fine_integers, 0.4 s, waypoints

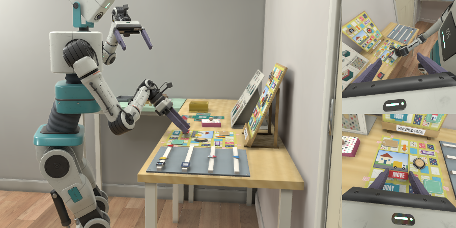R 513 -57 834, 67 -22 -71, -31 -95 0, 71. L 316 153 1198, 27 -71 -65, -94 -33 -2, 128. Base. Camera 110 -1852 1236, 18 97 -18, 98 -18 0
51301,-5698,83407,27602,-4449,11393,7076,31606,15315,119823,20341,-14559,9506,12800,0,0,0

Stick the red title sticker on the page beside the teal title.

51202,-5482,82815,27658,-4438,11353,5611,31615,15306,119828,20338,-14555,9508,12800,-11,0,0
